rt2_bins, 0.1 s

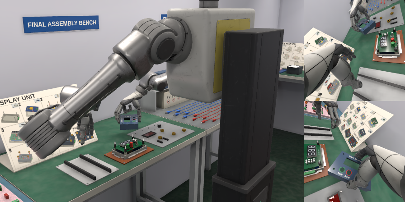R 550 -113 891, -15 14 -98, 71 71 -1, 82, tips 11 2 134, 25 100 135, 7 100 135, -11 46 60. L 506 179 909, 0 0 -100, -64 77 0, 84, tips 11 -1 133, 26 -101 135, 7 -101 135, -11 -43 71. Base. Camera -497 898 1418, 64 -72 -28, -75 -66 0

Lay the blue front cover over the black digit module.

0 118 138 131 128 128 112 90 128 128 128 128 128 128 128 128 128 128 128 128 128 128 128 128 128 128 49 128 128 128 128 128 128 128 128 128 128 128 128 128 128 128
